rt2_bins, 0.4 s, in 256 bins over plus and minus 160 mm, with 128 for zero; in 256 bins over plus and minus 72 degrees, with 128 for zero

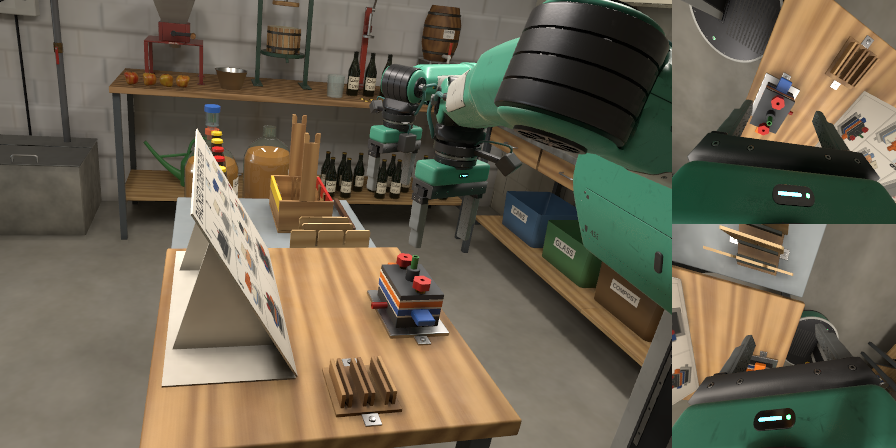R 388 -430 169, 0 0 -100, -87 -49 0, 90. L 390 -97 195, 0 2 -100, 93 36 1, 90. Camera 708 642 529, -18 -90 -39, -98 15 10

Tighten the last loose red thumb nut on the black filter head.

1 128 128 128 128 128 128 47 128 128 128 128 128 128 47
